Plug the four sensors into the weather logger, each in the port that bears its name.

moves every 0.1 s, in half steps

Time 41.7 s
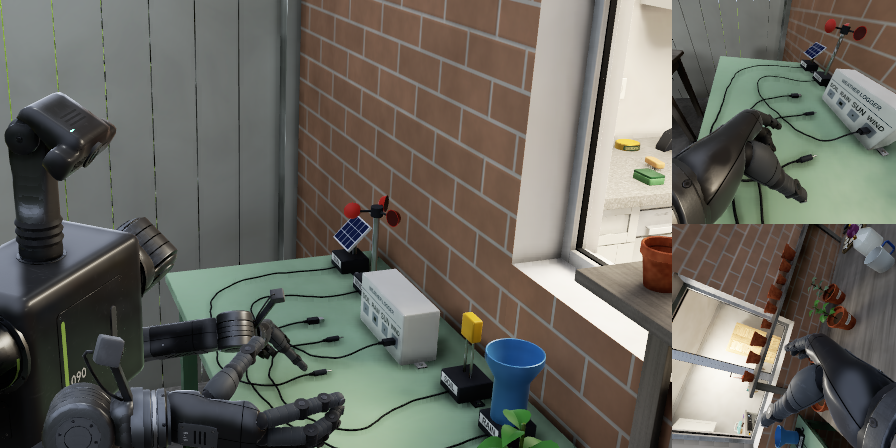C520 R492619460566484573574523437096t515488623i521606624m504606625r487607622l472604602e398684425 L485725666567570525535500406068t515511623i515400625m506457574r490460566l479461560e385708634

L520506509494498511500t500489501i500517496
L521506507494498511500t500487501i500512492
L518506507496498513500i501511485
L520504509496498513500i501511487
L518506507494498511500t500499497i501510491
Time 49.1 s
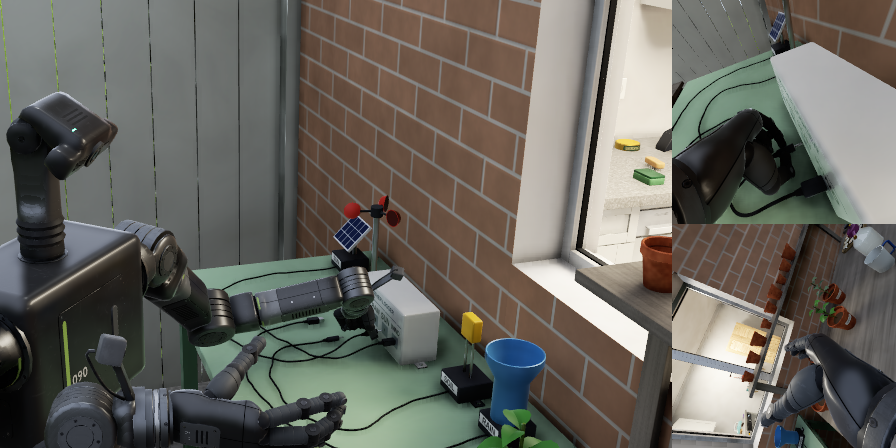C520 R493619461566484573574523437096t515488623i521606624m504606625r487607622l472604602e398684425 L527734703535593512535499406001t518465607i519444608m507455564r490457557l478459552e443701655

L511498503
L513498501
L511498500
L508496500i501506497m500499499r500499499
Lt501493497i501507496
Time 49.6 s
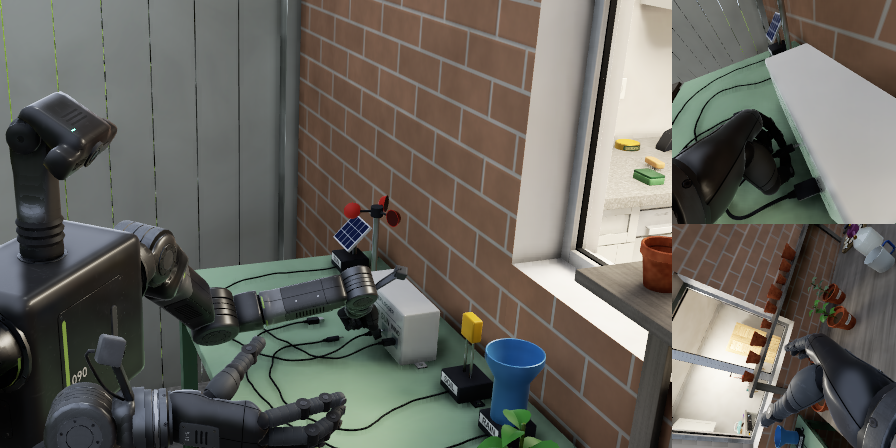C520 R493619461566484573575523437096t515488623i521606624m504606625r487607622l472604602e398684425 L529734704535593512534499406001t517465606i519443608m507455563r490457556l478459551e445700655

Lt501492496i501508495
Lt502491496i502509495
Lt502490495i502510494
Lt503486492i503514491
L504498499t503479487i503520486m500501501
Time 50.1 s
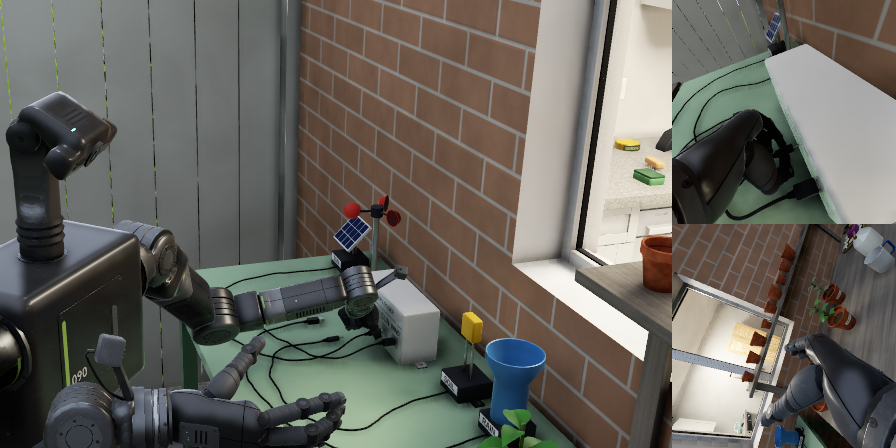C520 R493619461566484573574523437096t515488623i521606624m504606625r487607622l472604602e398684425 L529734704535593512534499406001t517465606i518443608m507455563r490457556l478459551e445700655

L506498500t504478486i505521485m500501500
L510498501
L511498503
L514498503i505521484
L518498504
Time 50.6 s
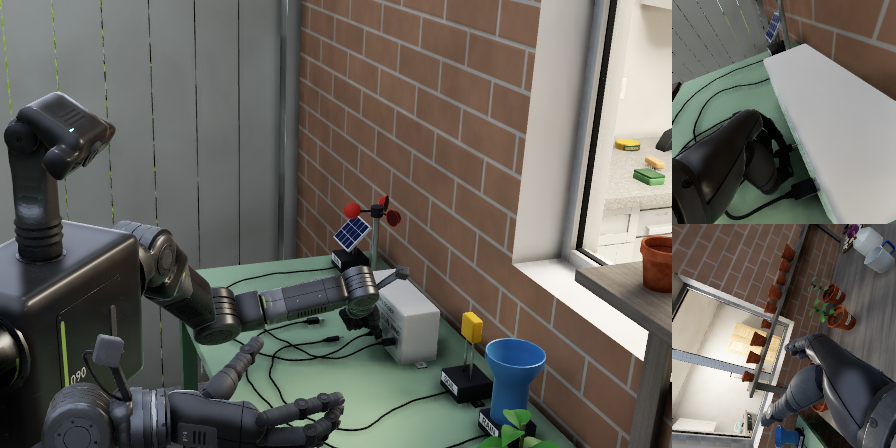C520 R492619460566484573575523437096t515488623i521606624m504606625r487607622l472604602e398684425 L530734704535593512534499406000t517464606i518444609m507456563r490457556l478459551e446700654

L521498504
L520498503
L521498502
L523498503
L525498503
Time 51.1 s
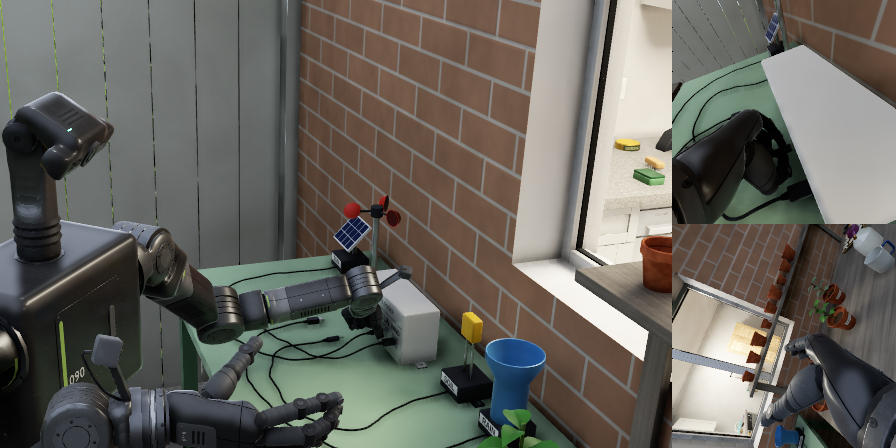C520 R492619460566484573575523437096t515488623i521606624m504606625r487607622l472604602e398684425 L531734704535593512535499406000t515464605i518443609m507456563r490457556l478459551e448699654

L525498503501502499500
L525498503
L524498504
hold
L518500504
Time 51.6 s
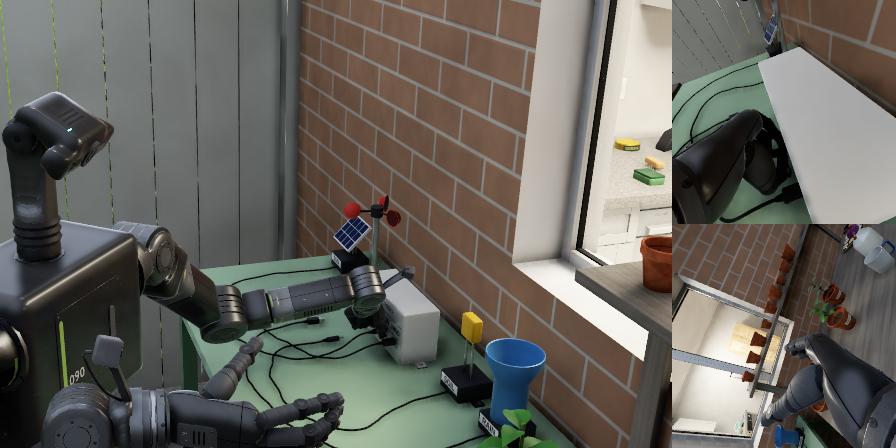C520 R492619460566484573575523437096t515488623i521606624m504606625r487607622l472604602e398684425 L533733704535593513535500406000t514463605i518443609m507456563r490457556l478459551e450699654

L507500501
L500500500
L497500500
L496500499
L496500499
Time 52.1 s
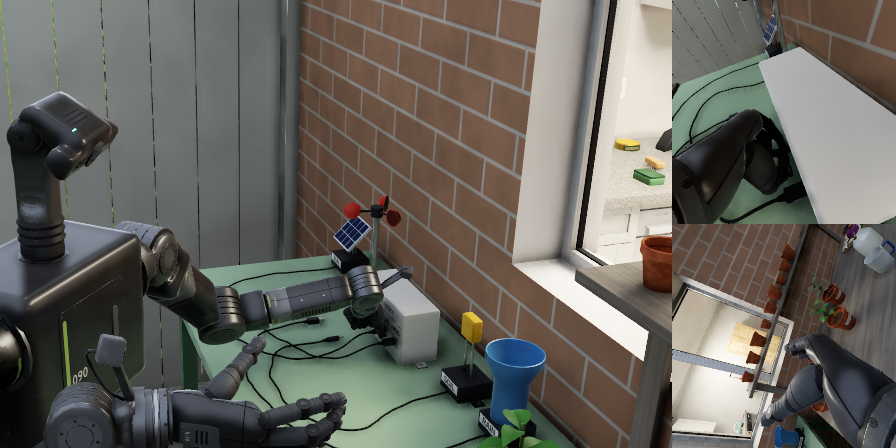C520 R493619460567484573574523437096t515488623i521606624m504606625r487607622l472604602e397684425 L532733704535593513534500406000t516464606i518444609m507456563r490457556l478459551e448700654

hold
Lt503484490i504517488m500499499l500499499
Lt502488494i503513492m500499498r499499498
Lt502489494i502511493m500499499r500500499
Lt501495497i501505497m500500501
L500500500t500499500i500500501m500501501r500500501l500501501
Lt500501500i500499500m500501501r500500501
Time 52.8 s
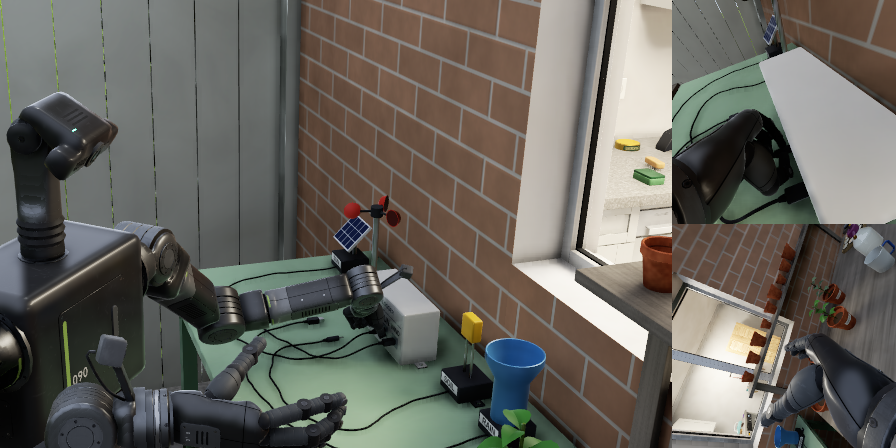C520 R493619460566484573574523437096t515488623i521606624m504606625r487607622l472604602e398684425 L532733705535593513534500406001t516465606i518443609m507455562r490457556l478458551e447699654

L500498500t500501500i500498500
Lt501502500i500498499e499496507
L500496500t500504501i499496499
L499486499t501509501i499491500m500501505r500502504l501502502
L494472497t501509501i499493500m500502507r500501504l501502503
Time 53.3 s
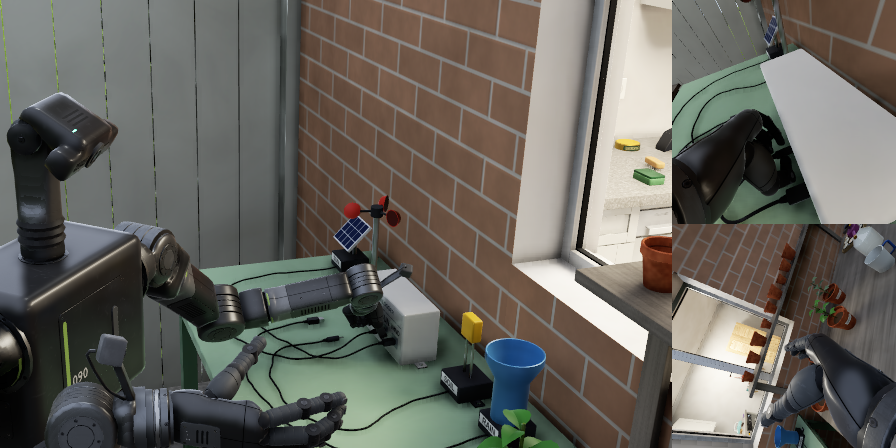C520 R493619461566484573574523437096t515488623i521606624m504606625r487607622l472604602e398684425 L532732705535593513534500406012t517472607i518436608m507456565r490458558l478460552e447699655

L482458496501500496500t501504500m500501509r500501504l501501505
L463448494503498492500t500498499m500500506l500500504
L439456493507496484500m500499504r500500502l500500502
L418472494510494476500t500498500r500500502l500500502
L402492495511494472500e381542477
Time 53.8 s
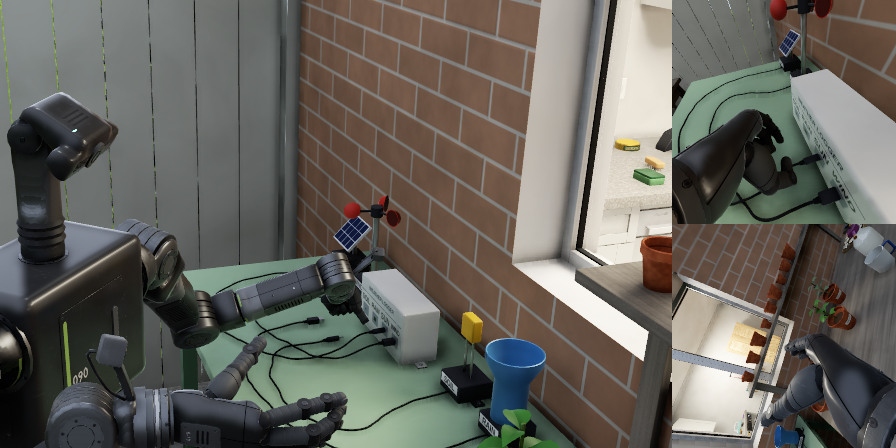C520 R493619461566484573574523437096t515488623i521606624m504606625r487607622l472604602e398684425 L518723704547586518537500407013t517472606i517434608m507456573r490458562l478461557e434703655

L400504498511494472500m500500501r500500502e376538465
L402520498513494473500r500500502l500500502e380534450
L411532498513494473500e389532439
L431540498510494476500r500501501l501500501e413526440
L453544498509496480500r500501501e439520447
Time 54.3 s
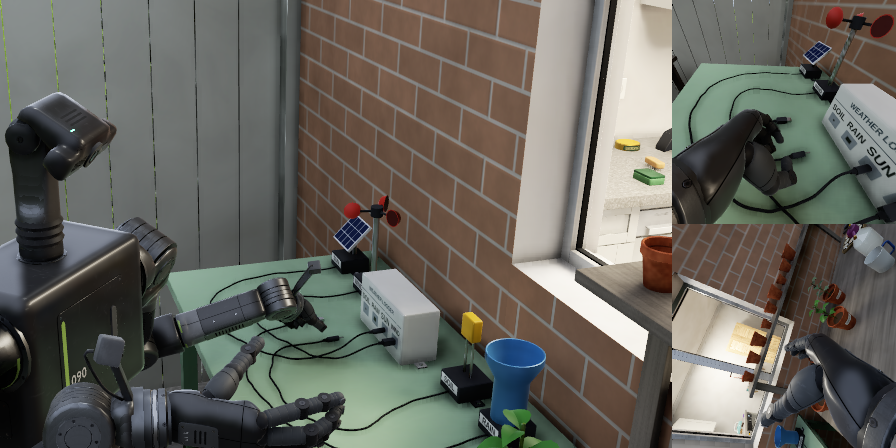C520 R492619461566484573575523437096t515488623i521606624m504606625r487607622l472604602e398684425 L497729704564571529541500409013t517472607i517434608m507457574r490459565l479461559e405711643

L476532498506498489500e466512466
L492516497r500501501e486506483
Le499502496
hold
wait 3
L504500501
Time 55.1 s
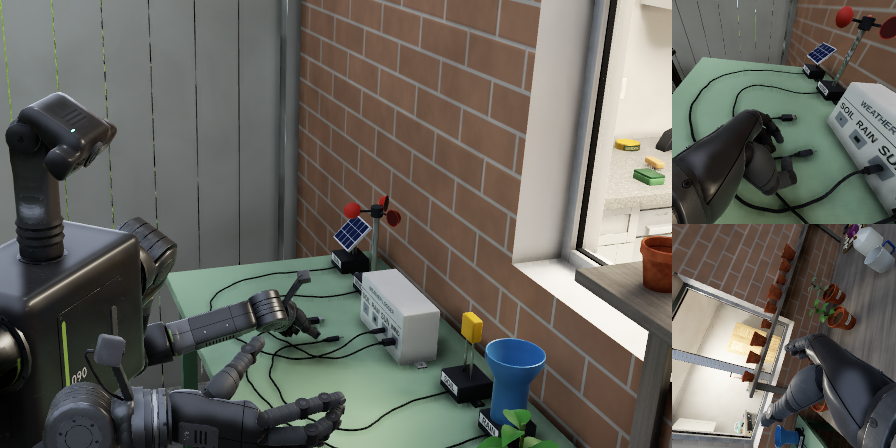C520 R492619461566484573574523437096t515488623i521606624m504606625r487607622l472604602e398684425 L495732704566569530542500409013t517472607i517434608m507457574r490460566l479460559e401713639

hold
hold
hold
L516504507494500511500
L528510514489500523500
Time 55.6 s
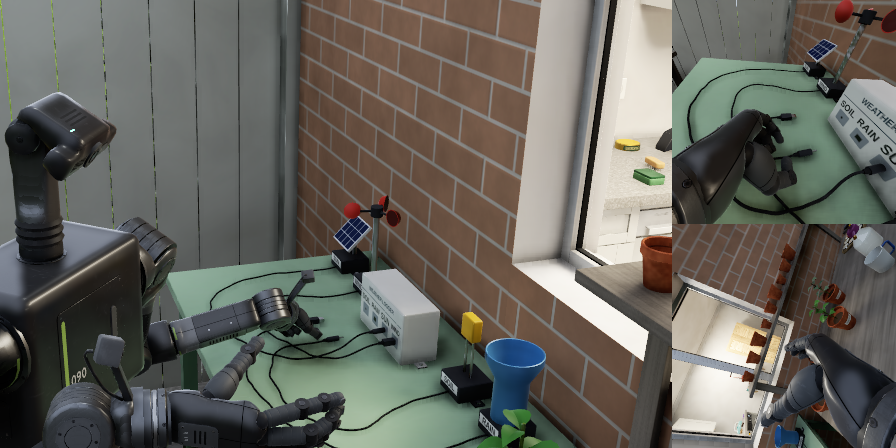C520 R492619460566484573574523437096t515488623i521606624m504606625r487607622l472604602e398684425 L497733705563573529542500409013t517472607i517434608m507457574r490460566l479460559e403713640

L538512519487500530500
L535516519487498532500
L535518519486500534500e569474547
L530520516486500531500e563472541
L524524513487500527500
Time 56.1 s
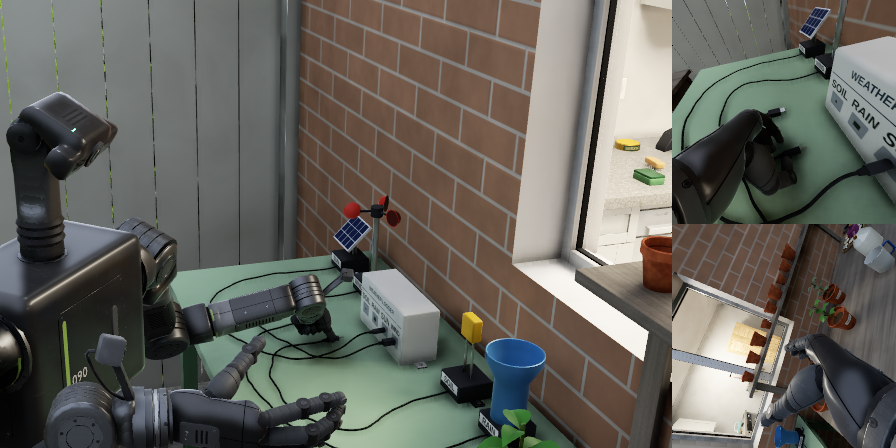C520 R493619461566484573574523437096t515488623i521606624m504606625r487607622l472604602e398684425 L504739710540590519542500409013t517472607i517434608m507457574r490460566l479460559e420707651

L517528509490500518500
L511526503494500511500
L506520500
L501510499
hold
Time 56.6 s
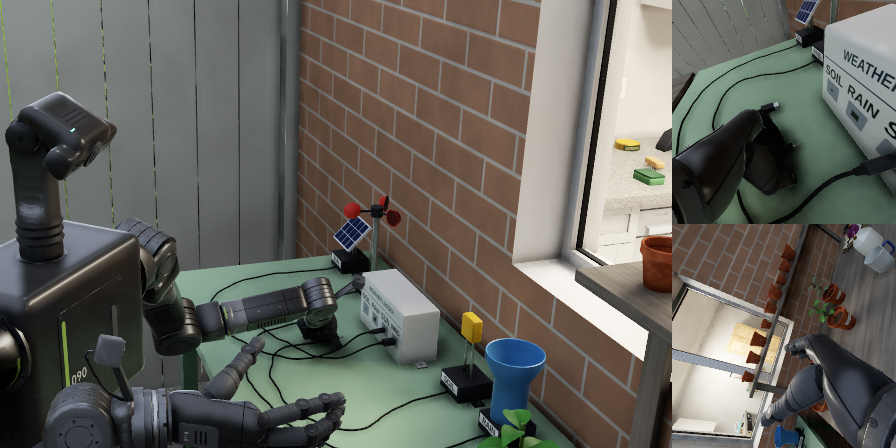C520 R492619460566484573574523437096t515488623i521606624m504606625r487607622l472604602e398684425 L506743711534593516542500409012t517472606i517434608m507457574r490460566l479460559e426706653

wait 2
Lt500495500i500505500
hold
Li501505500
Li501505500
hold
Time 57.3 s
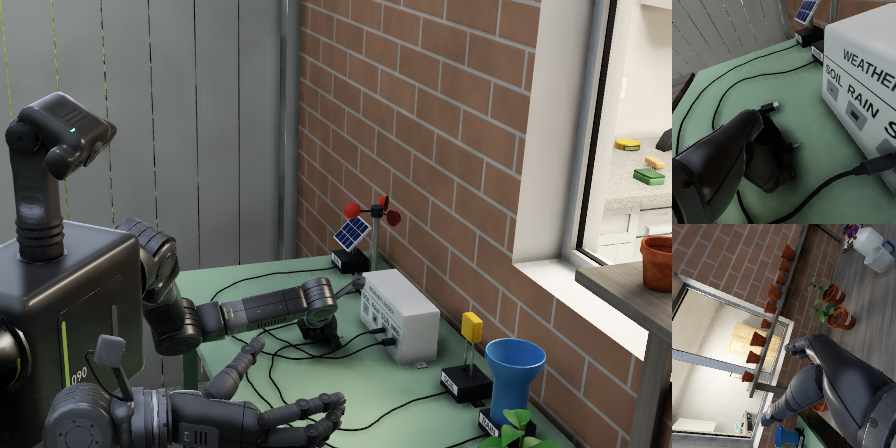C520 R492619460566484573574523437096t515488623i521606624m504606625r487607622l472604602e398684425 L506743711534593516542500409005t518468606i518439608m507457574r490460566l479460559e426706653

Lt499498500i500505500
Lt500497501i500504501
Lt500499500i499500500
Lt500499499i500501499m500500499
Lt500497497i501504497m500500497r500500497l500500498
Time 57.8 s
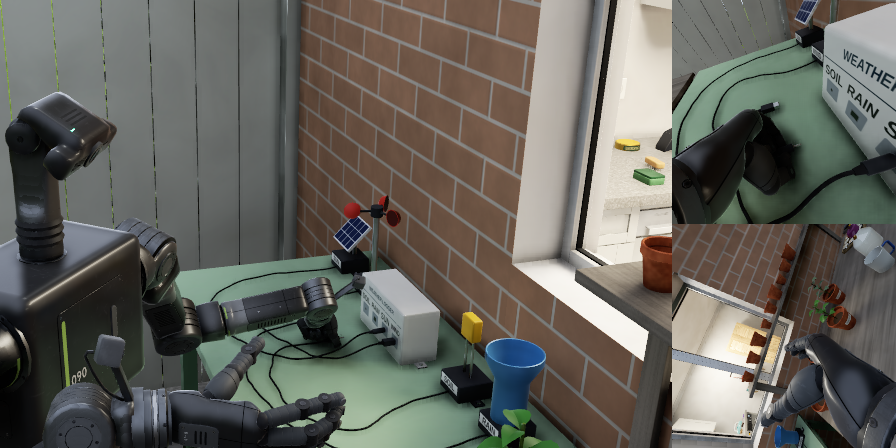C520 R492619460566484573574523437096t515488623i521606624m504606625r487607622l472604602e398684425 L506743711534593516542500409002t518467606i518442607m507457574r490460566l479460559e426706653

Lt500495497i501506497
Lm500500497r500500497l501500497
L501498499t500495499i501506498m500500497r500500497
L501488499m500500497r500500497l501500498
L503472506t500495498i501507498m500500497r500500497l500500498
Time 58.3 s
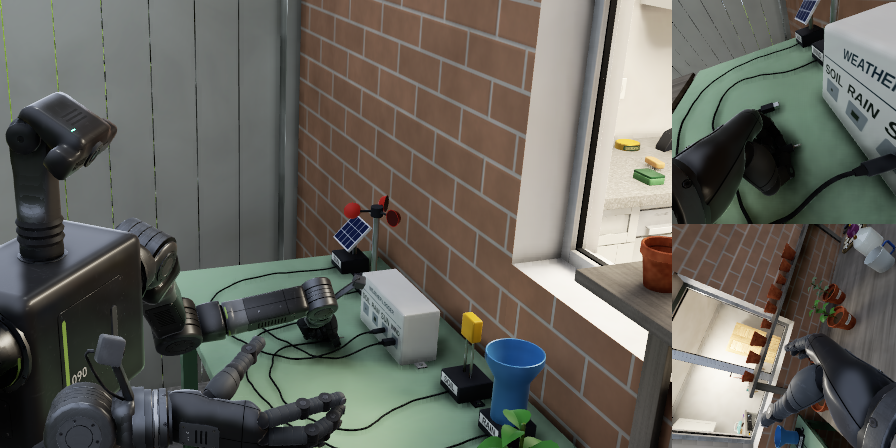C520 R493619461566484573574523437096t515488623i521606624m504606625r487607622l472604602e398684425 L506743711534593516542500409001t518465605i519443607m507456569r490460562l479460556e426706653

L507454513t501497498i501504498m500500497r500500497l500500498
L511448528501498499500t500498499i500503499m500500497l500500498
L517456551500496500500m500499498r499499499l500499498e531470528
L524472564500494500500l500499499e541464530
L528486562500494500500r499498500
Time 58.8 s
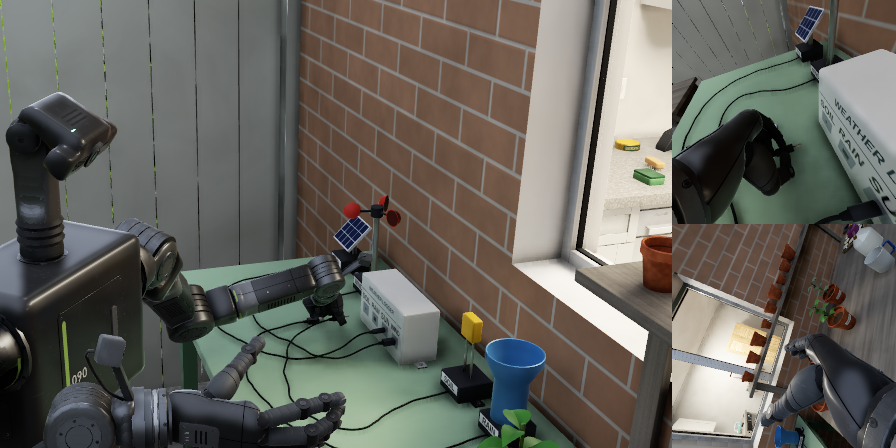C520 R493619461566484573574523437096t515488623i521606624m504606625r487607622l472604602e398684425 L509733721534593516544500410002t518466606i518443608m507456565r490460558l479460553e432700659

L531498548i501504498
L531502528t501497498r500499499
L524500513t501496498i501505497m500500499r500499498l500499499
L511498503m500500498
Lt500498499i501503498m500500499
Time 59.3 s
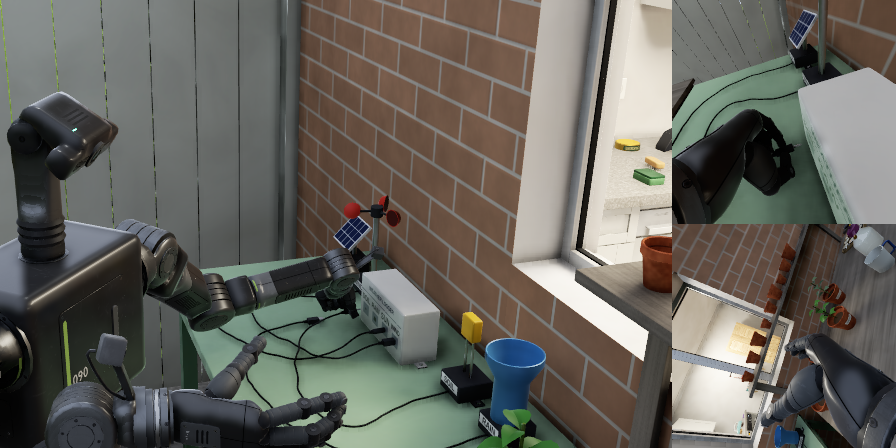C520 R493619461566484573574523437096t515488623i521606624m504606625r487607622l472604602e398684425 L516734728533593517546500411002t518466606i519443608m507455564r490458557l478459552e441695661

Lm500500501r500500501
Ll501501501
Li500503499
hold
L500496497
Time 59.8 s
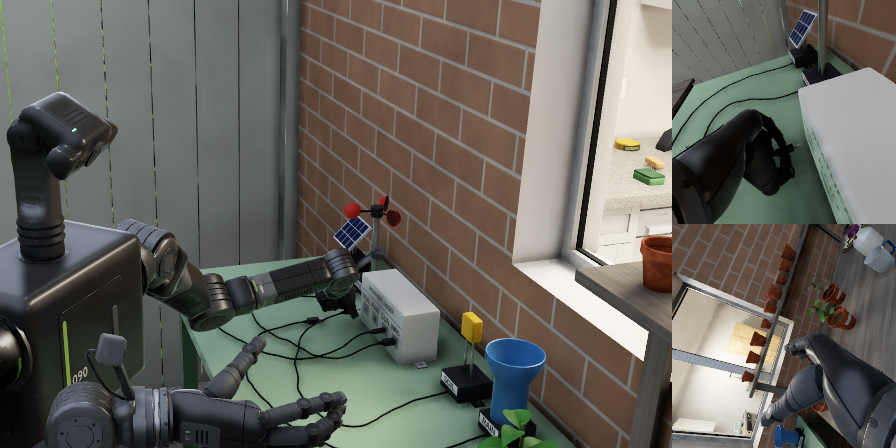C520 R493619461566484573574523437096t515488623i521606624m504606625r487607622l472604602e398684425 L515734728533593517546500411002t518466606i519443608m507455565r490458558l479459553e441696660

L499496496
hold
hold
hold
Lt500497499i501504498m500500501
L506496500500504500500t500496498i501505497m500500499r500500499
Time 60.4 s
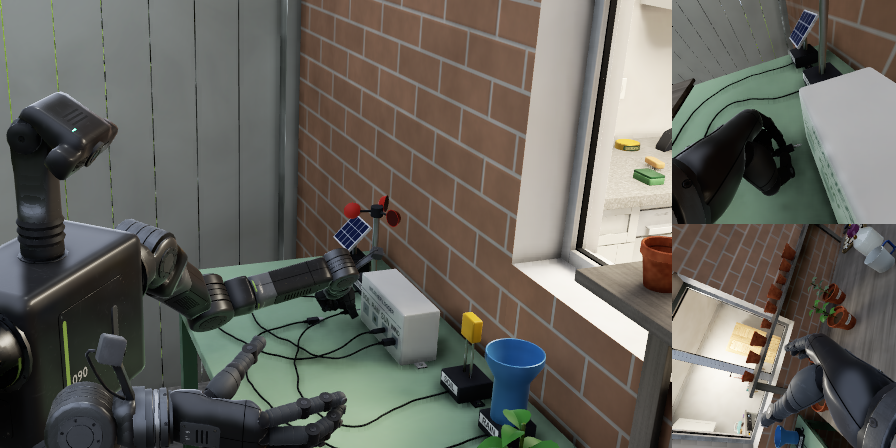C520 R493619461566484573574523437096t515488623i521606624m504606625r487607622l472604602e398684425 L515734728533593517546500411002t518466606i519443608m507455565r490458558l479459553e441696660

L510496501500510500500t500495498i501506497r500499499l500499499
L511496503500512500500m500500498r500499498
L511496503500510500500l500499499
L511496503
L513496501
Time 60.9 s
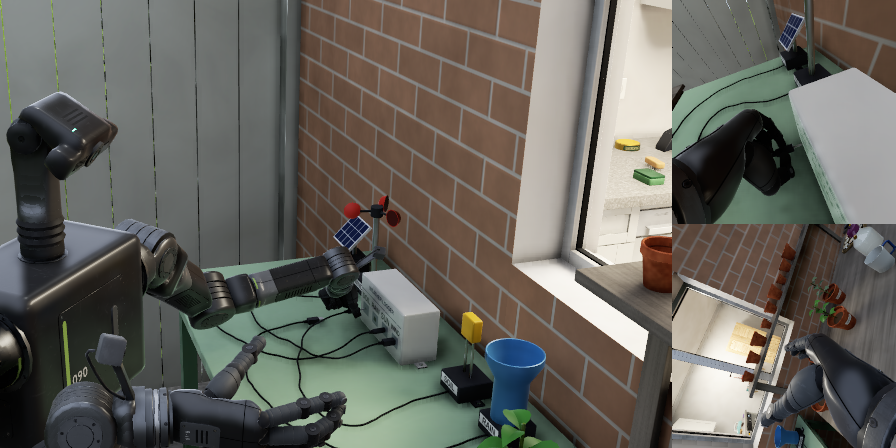C520 R493619461566484573574523437096t515488623i521606624m504606625r487607622l472604602e398684425 L518733729534593514539499408001t518466606i519444608m507455564r490457556l478458551e441695661

L511496500
L511496500
L510496499
Lm500499499l500500499
Lt501493497i501507497
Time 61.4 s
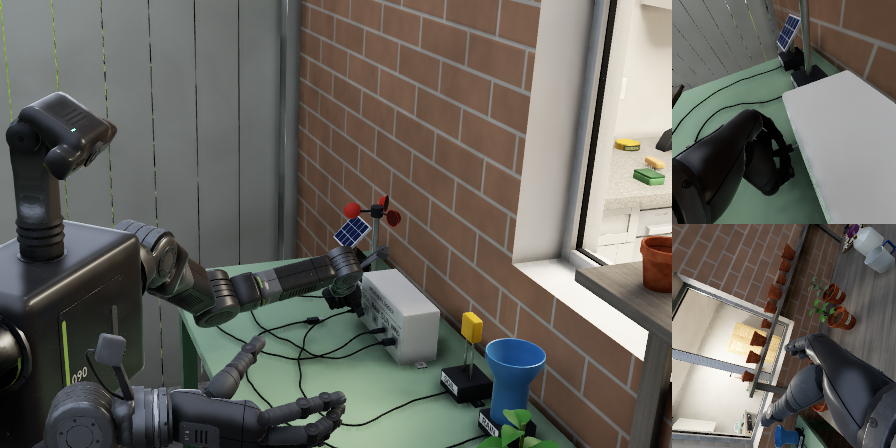C520 R493619461566484573575523437096t515488623i521606624m504606625r487607622l472604602e398684425 L520733730534593514539499408001t517466606i519444608m507455563r490457556l478458551e444694661

Lt501492496i501508496
Lt502491496i502509496
Lt502488493i503512493m500501501l500500501
L504498499t503481489i504518488
Lt503479487i505519486
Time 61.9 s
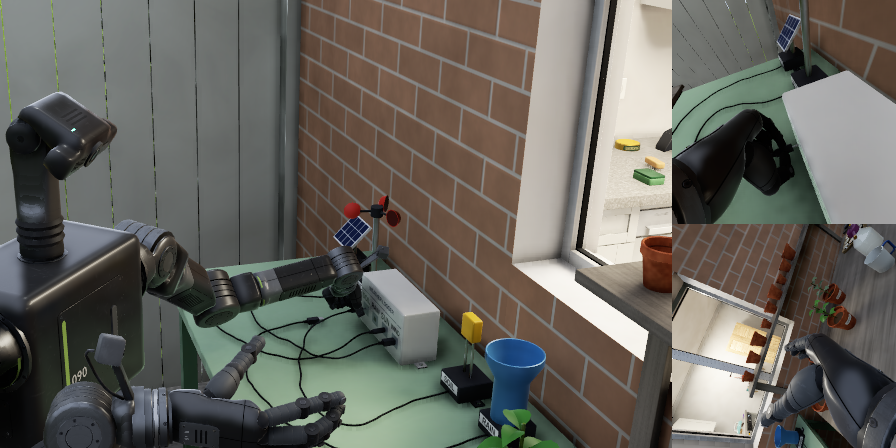C520 R492619461566484573574523437096t515488623i521606624m504606625r487607622l472604602e398684425 L520733730534593514539499408000t518465606i519444608m507455563r490457556l478458551e444694661

L507498499t503479487i505520486l501500500
L511496500m500499499
L514496500
L514496500
L516496499
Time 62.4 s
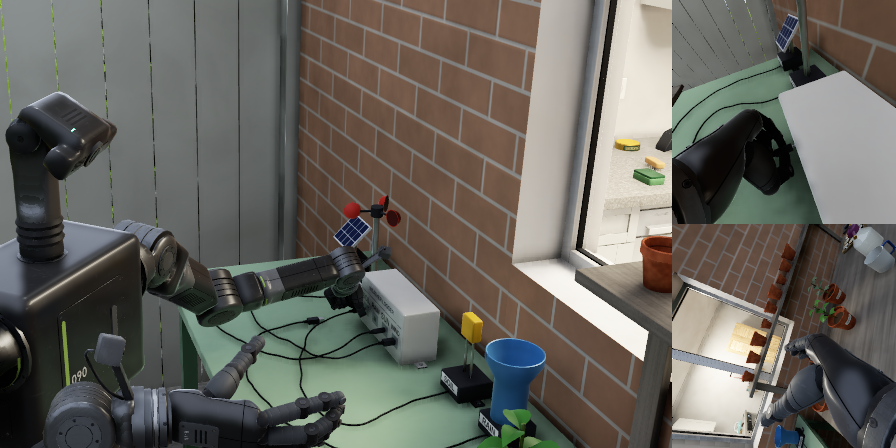C520 R492619461566484573575523437096t515488623i521606624m504606625r487607622l472604602e398684425 L521734730534593514539499408000t517464606i519444608m507455563r490457556l478458551e445693661

L518496499
L520496500
L523496500
L523496500
L523496500
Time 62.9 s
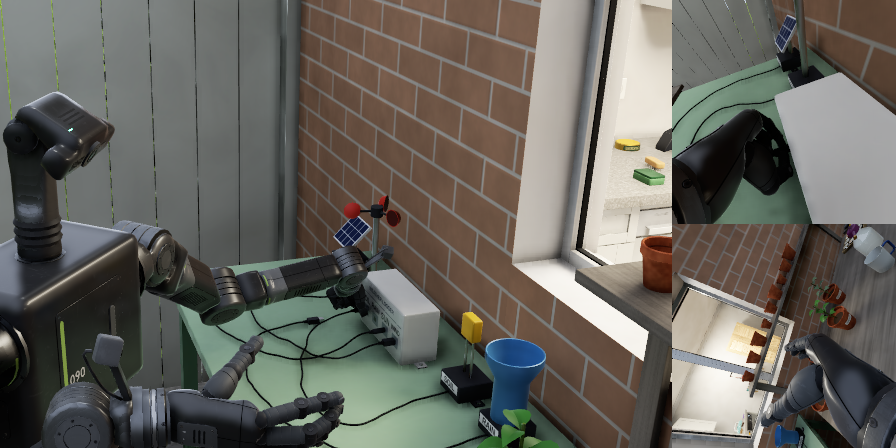C520 R492619461566484573575523437096t515488623i521606624m504606625r487607622l472604602e398684425 L522734730534593514540499408000t517464605i518443608m507454563r490457556l478458551e447692661

L518496499
L520496500501502499500
hold
L518496502
L511496500
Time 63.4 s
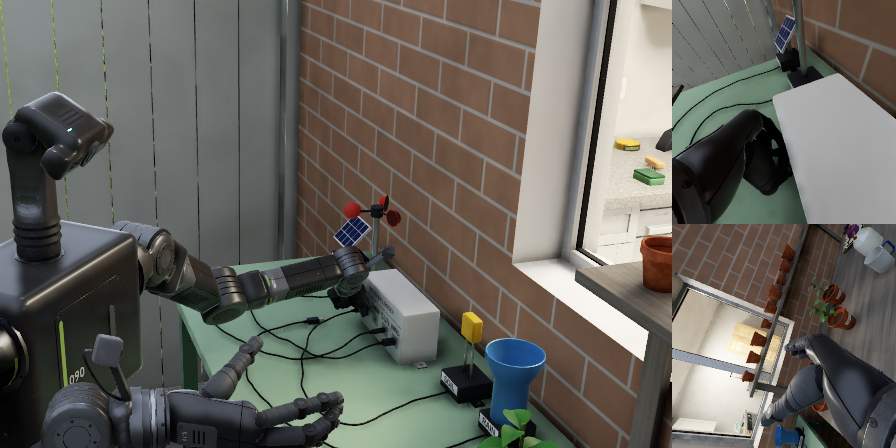C520 R492619460566484573575523437096t515488623i521606624m504606625r487607622l472604602e398684425 L523734731534593514540500408000t516463605i518443608m507454563r490457556l478458551e448692661

L503496497
L499496496
L496496496
hold
hold
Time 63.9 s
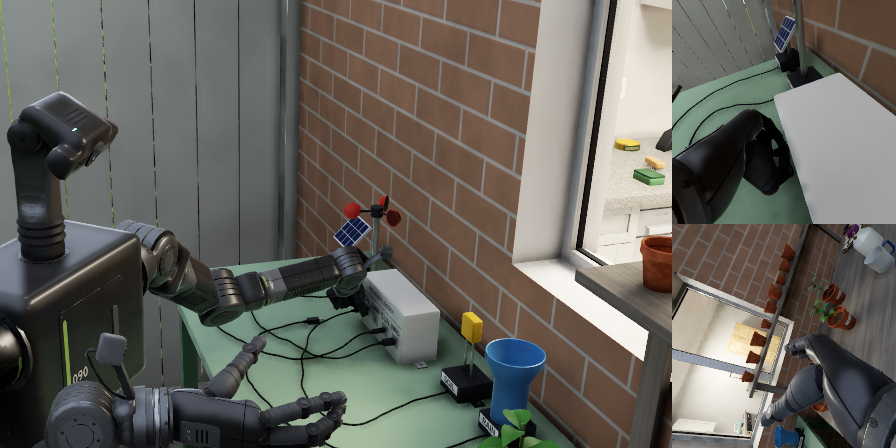C520 R493619461567484573574523437096t515488623i521606624m504606625r487607622l472604602e397684425 L522734730535593514539500408000t517464606i519444608m507454563r490457556l478458551e446693661

hold
Lt503480487i505520486
Lt501490495i502510495
L501496496t500501500i500501500
L503496497i500499500
L501496499t500502500i500499500
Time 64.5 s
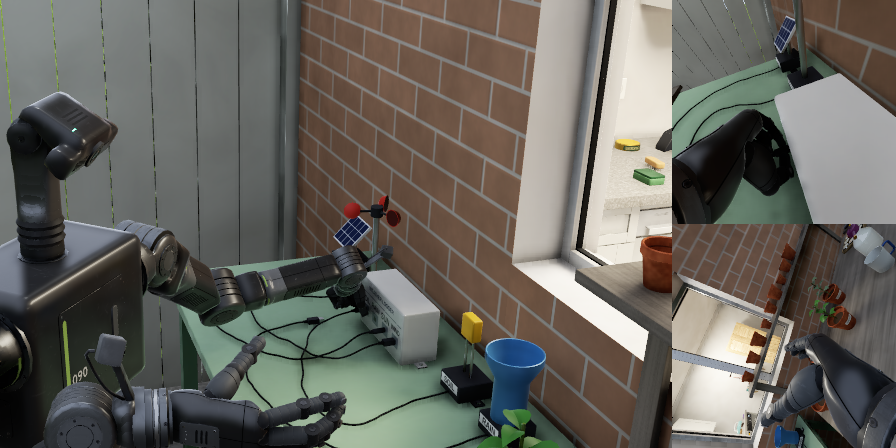C520 R493619461566484573574523437096t515488623i521606624m504606625r487607622l472604602e397684425 L522733730535593514539500408002t517465606i518442609m507454563r490457556l478458551e446693661

L501496499t500502500i500499499
L500492497t500503500i500498499
L497478497t500507500i499492499m500501505r500502504l500500502
L490464496501500499500t500505501i499492499m500501506r500501503l501502505e483494511
L469450491503502492500t500503500i499495500m500500506r500503504l500501503
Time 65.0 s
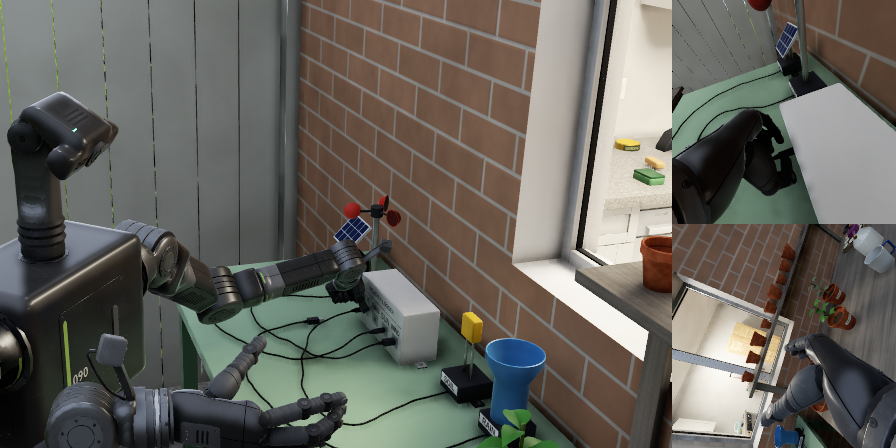C520 R493619461566484573574523437096t515488623i521606624m504606625r487607622l472604602e398684425 L521728730536592515539500408013t517472606i517434607m507456567r490459559l479459554e445692662

L443446488506504483500m499500506r500501505l501502505
L415456488509506475500m499501505l500501504
L398472488513506468500m500501504r500499503
L391488490513506465500r500500502l500500502e366556447
L390496491514506463500r500500502e369548436
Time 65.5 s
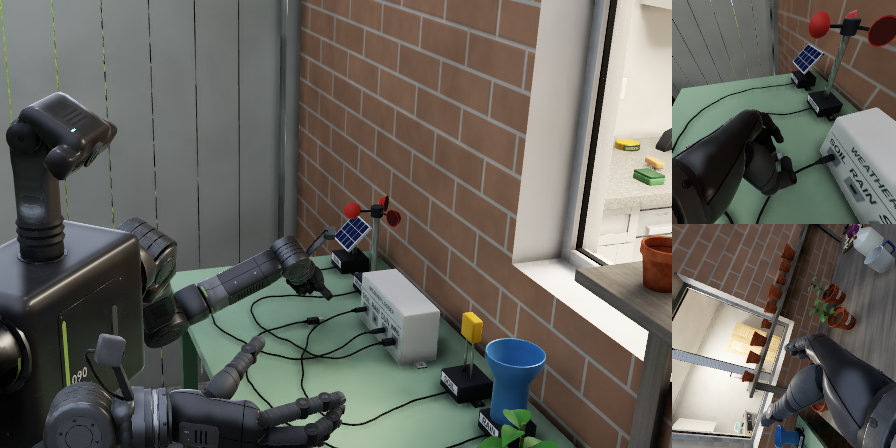C520 R492619461566484573574523437096t515488623i521606624m504606625r487607622l472604602e398684425 L499720728558579520534499406012t517472606i517433608m506456574r490460565l478461559e418703656

L391500490514508463500m500500501e376538426
L394504490514508463500e386528419
L410508491511506469500e408516427
L431512493509504475500e431508442
L460508494
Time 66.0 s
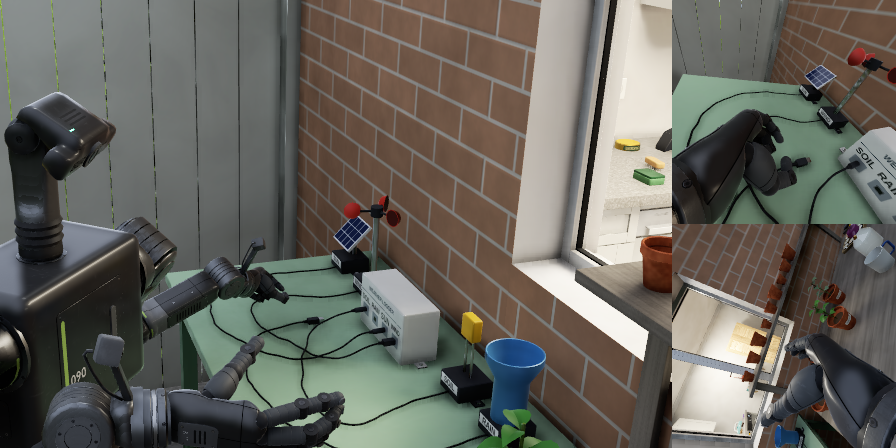C520 R492619461566484573575523437096t515488623i521606624m504606625r487607622l472604602e398684425 L477721726578558523529500404012t517472606i517433608m506457574r490460566l479461560e391709639

L487502499503500494500
hold
hold
hold
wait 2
L504500499
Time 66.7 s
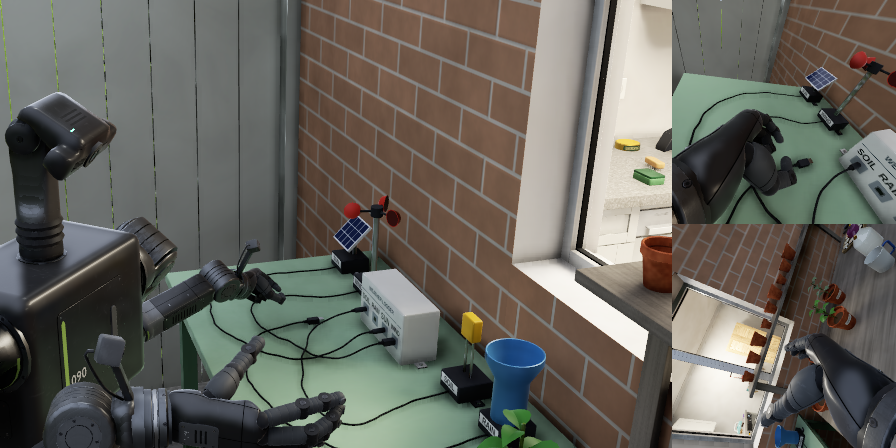C520 R492619461566484573575523437096t515488623i521606624m504606625r487607622l472604602e398684425 L476721726578557524529500404012t517472606i517433608m506457574r490460566l479461560e390709637

hold
hold
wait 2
Lt501501502i500499502
Lt501507509i498492510
Lt502521517i498477517
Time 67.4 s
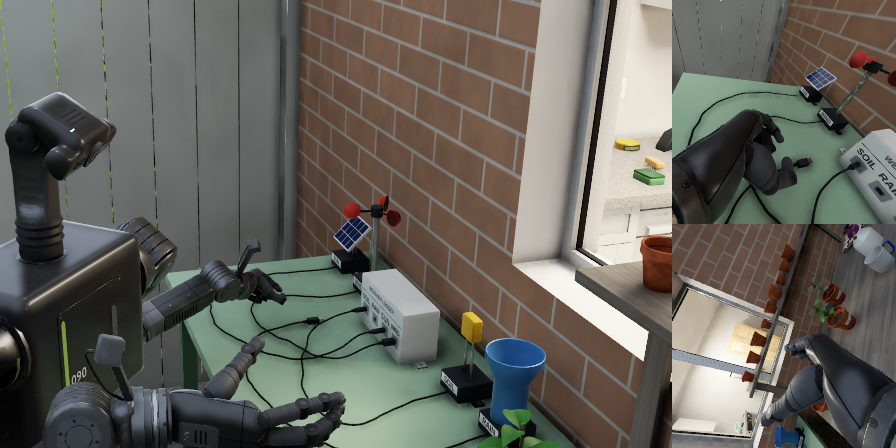C520 R492619461566484573574523437096t515488623i521606624m504606625r487607622l472604602e398684425 L477722726578557524529500404014t517473607i517432609m506456574r490460566l479461560e390710637

Lt500530515i498469513
Lt498531507i500475505
Lt498519501i501485499
Lt498509499
Lt498504499i500497499
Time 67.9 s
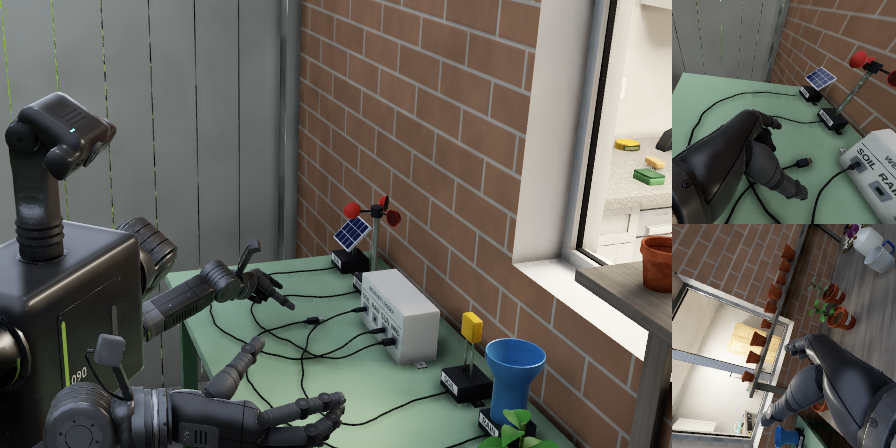C520 R492619461566484573574523437096t515488623i521606624m504606625r487607622l472604602e398684425 L477722726578557524529500404070t516511623i515395624m506456574r490460566l479461560e390709637

hold
Lt499493501i499507501
L510500501499500504500t500487502i500513502
L517502503497498506500t500484501i500517501
L523504506497496508500t500488500i500513500
L521506507497496508500t500490500i500511500
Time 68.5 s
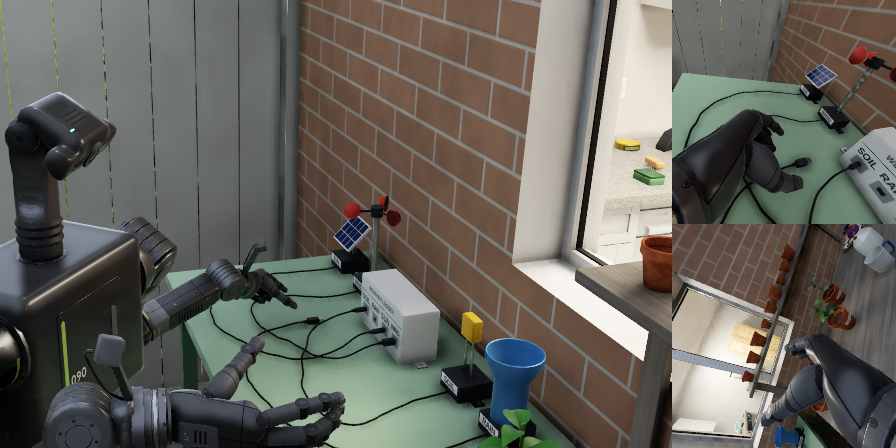C520 R492619461566484573574523437096t515488623i521606624m504606625r487607622l472604602e398684425 L479722727576560524530500405046t515496625i515412625m506456574r490460566l479461560e393710639

L521504507497496508500t500489500i500512500
L520504506497496508500t500487500i500513500
L521504504499496507500t500489500i500512500
L521506504499498507500t500491500i500505500
L521504504497498508500t500492500i500505500
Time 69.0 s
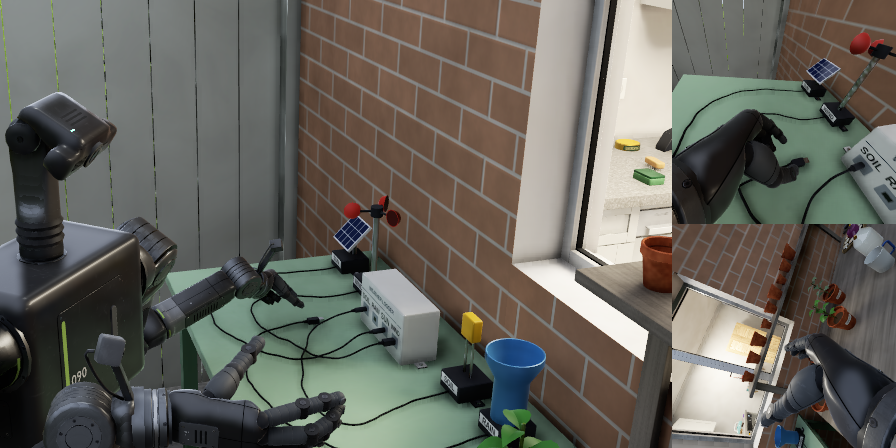C520 R492619461566484573574523437096t515488623i521606624m504606625r487607622l472604602e398684425 L484724729571566525533500406022t515480625i515429625m506456574r490460566l479461560e400710642

L521504504497496508500t501497499i501506499
L521506504497496508500t501485496i502520495m500500497r500500498l500500498
L521508504497496508500t500498500i500502500m499500500r500500501l501500500
L518508504497496508500t501488498i501508498m500500499r500500499l500500499
L518508504497496508500t500506502i499490503m500500502r500500501l500500501
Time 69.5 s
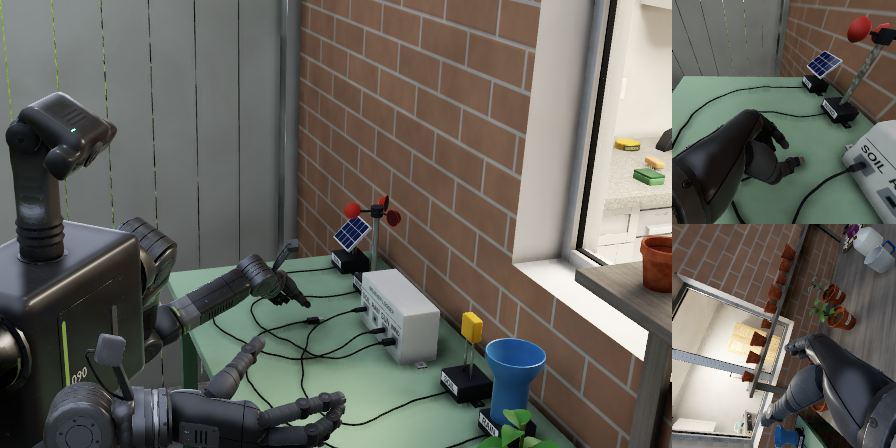C520 R492619461566484573574523437096t515488623i521606624m504606625r487607622l472604602e398684425 L489727730565571525536500407007t515469623i516439624m506456573r490460566l479461559e406710646

L516510504499496507500m500500501
L514512503499496507500i499492502
L508516500497498508500t499503500
L506518500497498508500
L504522499e506498503
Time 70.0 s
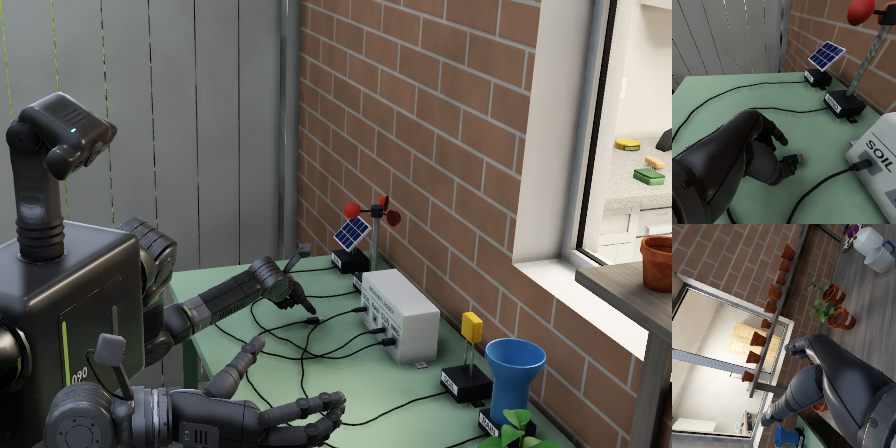C520 R492619461566484573574523437096t515488623i521606624m504606625r487607622l472604602e398684425 L491731731560576525538500408015t515474624i515432626m506456574r490460566l478461559e411710647

L504526499e504502499
L504528499e504504496
L504530499e506506494
L504522499
L503516500
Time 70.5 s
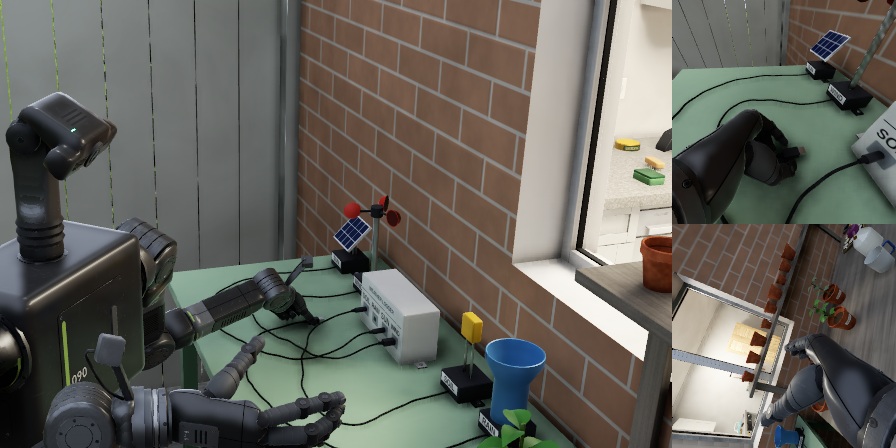C520 R492619461566484573574523437096t515488623i521606624m504606625r487607622l472604602e398684425 L492738732559577525539500408015t515474624i515432626m506456574r490460566l478461559e412710646

L503508500
hold
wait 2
Lt499498501i499504500
Lt500496501i500506500
Lt499495500i500507499
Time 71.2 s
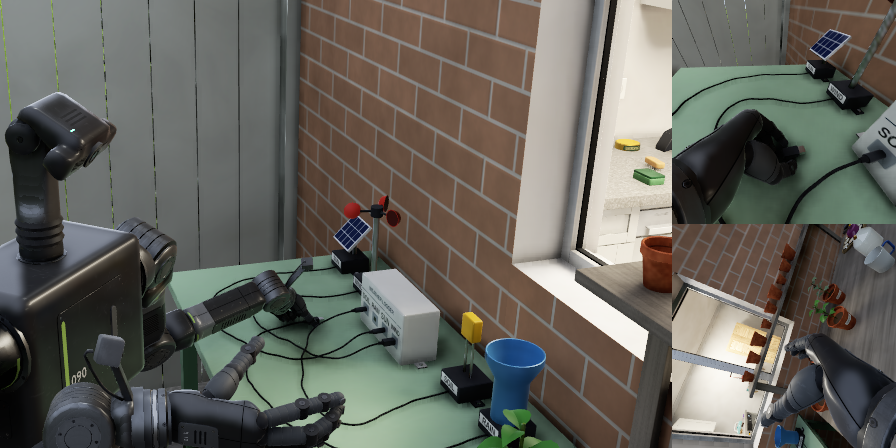C520 R492619460566484573574523437096t515488623i521606624m504606625r487607622l472604602e398684425 L492739732560576525539500408013t516473625i515435626m506456574r490460566l478461559e412711646

Lt499493499i500507499
Lt499493499i501506500
hold
Lt499496499i501503499
Lt500488496i502511495m500500498r500500498l501500498
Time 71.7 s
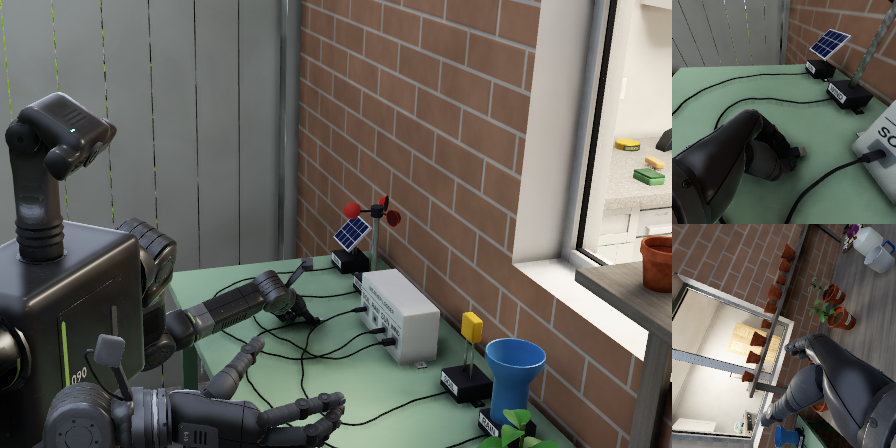C520 R492619460566484573574523437096t515488623i521606624m504606625r487607622l472604602e398684425 L492739732559576525539500408006t517469625i516441626m506456574r490460566l478461559e412711646

Lt501480493i503519492m500500497r500500497
Lt501478491i503520491m500500497l501500497
L501498499t500477491i503520491m500500497r500500497
L503488497t501478492m500500497r500500497l500500498
L504474496m500500497r500500497l500500498
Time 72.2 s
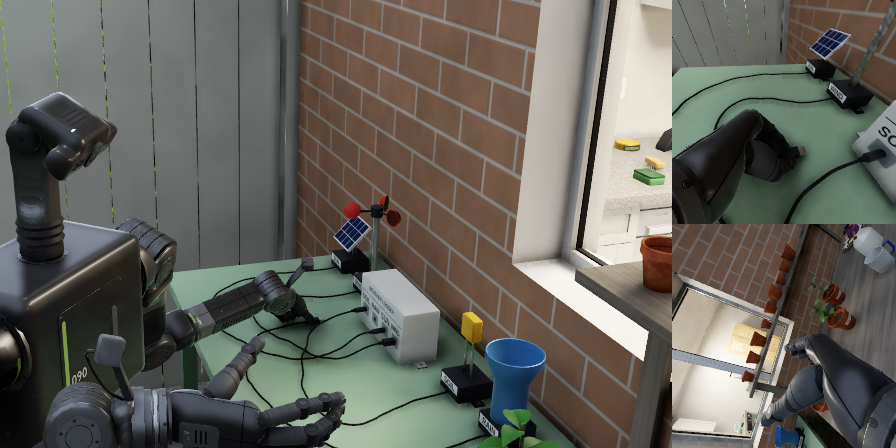C520 R492619461566484573574523437096t515488623i521606624m504606625r487607622l472604602e398684425 L492739732559577525539500408003t516467624i516442625m506456570r490460562l479461556e412711646

L509456494t501485495i503514495m500500497r500500497l500500498
L513440490t500491497i501509497m500500497l500499498
L524430479m500500497r500499497l500499498e511490517
L538430468500498500500m500500497l500499498e521490516
L554446452t501489497i502510497m500500497l500499498
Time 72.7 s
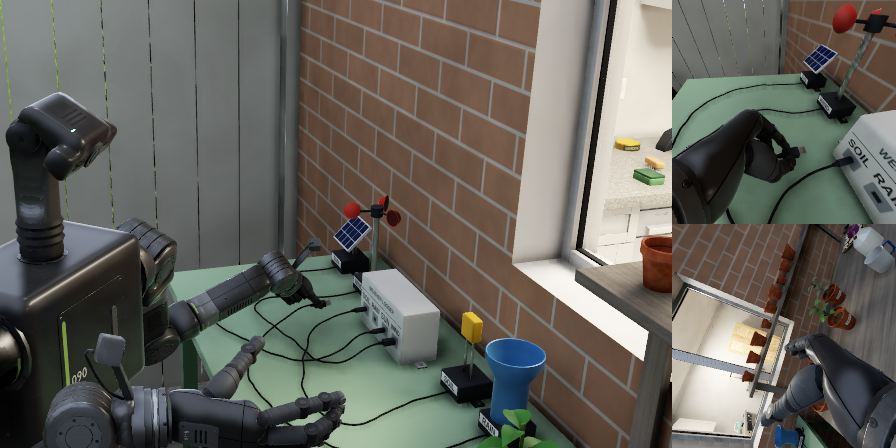C520 R492619461566484573574523437096t515488623i521606624m504606625r487607622l472604602e398684425 L497724728559577525539500408004t516468624i516442625m506456566r491459558l479459553e415709649

L564468442t501490497i502509497r499499499
L572490440m500499498l500499499
L575506442t501490498r499499499e551508492
L564526459e542504492
L552538476e537504492
